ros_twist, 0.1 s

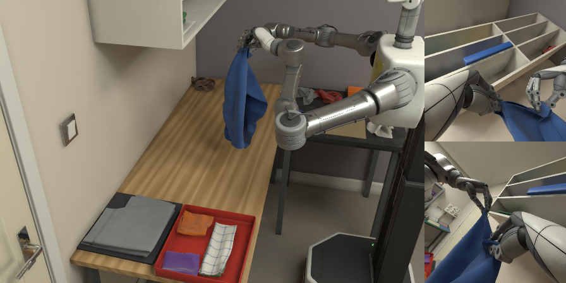R 661 -106 537, 37 69 -62, 29 54 79, 1, tips 17 43 133, 27 61 137, 5 60 135, -12 58 131. L 637 7 616, 72 -39 -57, -50 28 -82, 0, tips 18 -46 135, 27 -56 136, 8 -53 134, -11 -51 132. Base. Camera 378 1663 1195, 20 -83 -53, -97 -24 0

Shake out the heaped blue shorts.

right_twist: {linear: {x: -0.005, y: -0.009, z: -0.003}, angular: {x: 0.00, y: 0.00, z: 0.00}}
right_gripper: {position: 0.049}
right_thumb: {thumb_x: -0.008, thumb_y: -0.025, thumb_z: -0.018}
right_index: {index_x: -0.006, index_y: 0.007, index_z: -0.018}
right_middle: {middle_x: 0.015, middle_y: -0.013, middle_z: -0.027}
right_ring: {ring_x: -0.006, ring_y: 0.049, ring_z: -0.004}
left_twist: {linear: {x: 0.000, y: 0.000, z: 0.000}, angular: {x: 0.00, y: 0.00, z: 0.00}}
left_gripper: {position: 0.000}
left_thumb: {thumb_x: 0.000, thumb_y: 0.000, thumb_z: 0.000}
left_index: {index_x: 0.000, index_y: 0.000, index_z: 0.000}
left_middle: {middle_x: 0.000, middle_y: 0.000, middle_z: 0.000}
left_ring: {ring_x: 0.000, ring_y: 0.000, ring_z: 0.000}
cmd_vel: {linear: {x: 0.000, y: 0.000}, angular: {z: 0.00}}
